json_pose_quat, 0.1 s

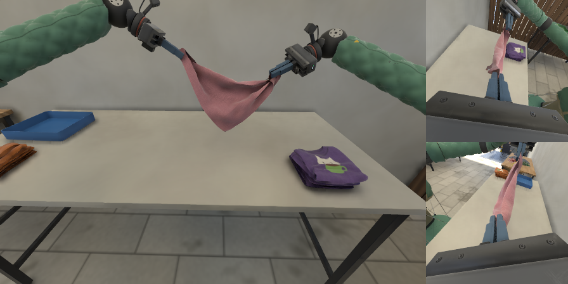R 779 -242 329, -11 90 -42, 88 28 39, 3. L 801 81 386, 2 -82 -57, -100 -2 0, 2. Base. Camera 152 -5 443, 85 -3 -53, -4 -100 0
{"right": {"position": [0.779, -0.242, 0.329], "rotation": [0.315, -0.407, -0.737, -0.439], "gripper": 0.003}, "left": {"position": [0.801, 0.081, 0.386], "rotation": [0.325, 0.632, -0.620, 0.333], "gripper": 0.002}, "base": [0.000, 0.000, 0.000]}

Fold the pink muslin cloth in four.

{"right": {"position": [0.780, -0.235, 0.303], "rotation": [0.348, -0.455, -0.696, -0.433], "gripper": 0.006}, "left": {"position": [0.796, 0.081, 0.419], "rotation": [0.310, 0.641, -0.628, 0.314], "gripper": 0.000}}
